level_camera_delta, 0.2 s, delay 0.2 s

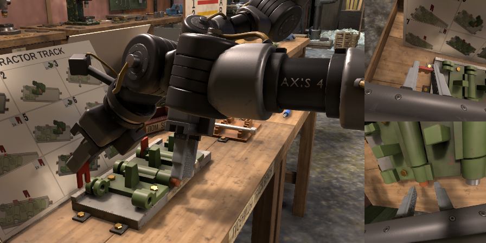R 0 325 652, -16 94 -32, 41 35 84, 36. L -153 245 534, -60 74 30, 45 0 89, 25. Base. Camera 380, 0 33 95, 100 0 0

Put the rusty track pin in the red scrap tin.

R494517496500500500500 L500500500500500500485 B500500500
